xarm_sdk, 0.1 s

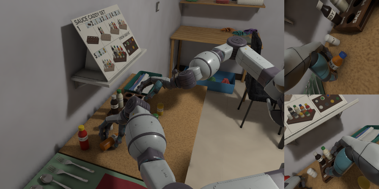R 831 -131 149, 57 63 -53, 74 -67 1, 63, tips 22 16 153, 30 99 155, 6 100 155. L 898 142 28, 15 39 -91, -93 36 0, 61, tips 21 -17 153, 30 -99 155, 5 -99 154. Base. Camera 487 792 768, 30 -79 -53, -94 -35 0
right.set_servo_cartesian([831.0, -130.8, 149.3, 179.3, -58.3, 48.6])
right.set_gripper_position(448)
right.move_thumb(21.7, 16.4, 152.8)
right.move_index(29.7, 99.2, 154.8)
right.move_middle(6.1, 99.8, 154.7)
left.set_servo_cartesian([897.9, 141.9, 27.5, 179.8, 24.8, -111.0])
left.set_gripper_position(438)
left.move_thumb(21.0, -17.2, 153.5)
left.move_index(30.3, -99.0, 154.8)
left.move_middle(5.5, -98.9, 154.5)
base.move(0.0, 0.0, 0.0)

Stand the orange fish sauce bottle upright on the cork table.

right.set_gripper_position(451)
right.move_thumb(21.8, 16.2, 152.8)
right.move_index(29.7, 99.4, 154.8)
right.move_middle(6.1, 99.9, 154.7)
left.set_servo_cartesian([897.9, 141.8, 23.3, 179.8, 24.8, -111.0])
left.move_thumb(21.1, -17.3, 153.5)
left.move_index(30.3, -99.3, 154.8)
left.move_middle(5.5, -99.1, 154.5)
base.move(0.0, -0.1, 0.0)
